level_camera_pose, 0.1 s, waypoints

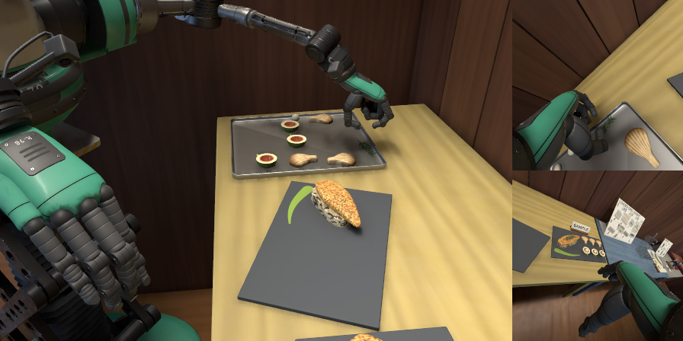R -170 277 311, 0 100 0, 85 0 -52, 96, tips 15 -12 123, 21 106 124, 4 106 125, -13 107 122, -28 104 102. L 236 435 895, 0 100 -1, -100 0 7, 13, tips 17 -27 106, 18 -66 107, 6 -43 74, -10 -40 66, -21 -39 60. Base. Camera 504, -2 51 86, 100 4 0
R457569328500600500585500448096t500500500i500500500m500500500r500500500l500500500 L559609474500600499400500507013t500500500i500500500m500500500r500500500l500500500 B500500500

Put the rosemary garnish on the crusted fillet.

L561612478500600500401500486013t500501500l500500499
